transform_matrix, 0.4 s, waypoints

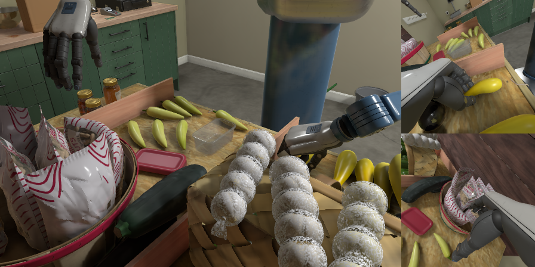R 474 -686 1154, 0 0 -100, 100 0 0, 136, tips 21 -15 175, 30 148 177, 6 149 178, -18 150 173, -40 147 146. L 474 -69 875, -19 1 -98, 32 94 -5, 23, tips 20 -42 178, 34 -89 179, 9 -85 179, -14 -57 94, -30 -56 85. Camera 1270 -272 1467, -84 -11 -53, -11 99 -2
right matrix: 0.000 1.000 -0.002 0.474 1.000 0.000 0.003 -0.686 0.003 -0.002 -1.000 1.154; gripper: 0.136; thumb: 0.021 -0.015 0.175; index: 0.030 0.148 0.177; middle: 0.006 0.149 0.178; ring: -0.018 0.150 0.173; little: -0.040 0.147 0.146
left matrix: -0.927 0.324 -0.190 0.474 0.328 0.945 0.010 -0.069 0.183 -0.053 -0.982 0.875; gripper: 0.023; thumb: 0.020 -0.042 0.178; index: 0.034 -0.089 0.179; middle: 0.009 -0.085 0.179; ring: -0.014 -0.057 0.094; little: -0.030 -0.056 0.085

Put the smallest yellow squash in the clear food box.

right matrix: 0.000 1.000 -0.001 0.474 1.000 0.000 0.002 -0.686 0.002 -0.001 -1.000 1.154
left matrix: -0.927 0.324 -0.190 0.474 0.328 0.945 0.010 -0.068 0.183 -0.053 -0.982 0.874; gripper: 0.005; thumb: 0.025 -0.073 0.167; index: 0.032 -0.074 0.174; middle: 0.008 -0.072 0.172; ring: -0.014 -0.057 0.088; little: -0.029 -0.057 0.079
